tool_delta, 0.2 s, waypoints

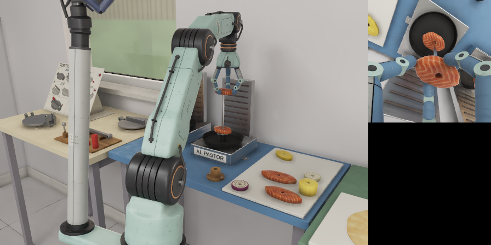R 160 312 1296, -1 100 1, -79 -1 62, 49, tips 0 -31 145, 30 15 146, -29 15 146. Base. Camera 580, -1 32 95, 100 2 0

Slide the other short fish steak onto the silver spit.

R500500513500500500485t500502500i490497498m510497498 B500500500
